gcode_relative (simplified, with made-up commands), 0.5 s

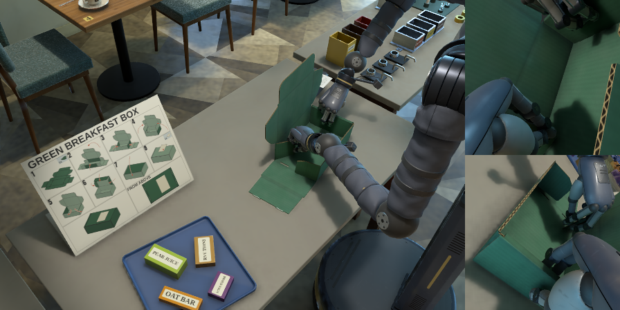R 409 -120 44, 12 2 -99, 1 100 2, 3, tips 15 36 124, 23 54 124, 4 54 122, -10 43 52, -22 42 50. L 442 57 34, 37 1 -93, -65 72 -25, 0, tips 11 -44 122, 21 -41 122, 5 -55 127, -10 -44 56, -22 -42 50. Base. Camera 37 1020 1071, 39 -57 -72, -82 -57 0

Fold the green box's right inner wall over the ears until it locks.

T1 G91 G1 X1.6 Y1.6 Z18.8 A0.0 B0.0 C0.0 S11.8
T1 M100 (thumb) -4.6 -42.0 19.9
T1 M100 (index) 3.4 18.2 6.7
T1 M100 (middle) 0.3 17.3 7.2
T1 M100 (ring) 0.1 -0.2 -1.4
T2 G91 G1 X-16.9 Y18.6 Z7.3 A3.4 B3.3 C-12.6 S0.2
T2 M100 (thumb) -4.3 0.5 -0.5
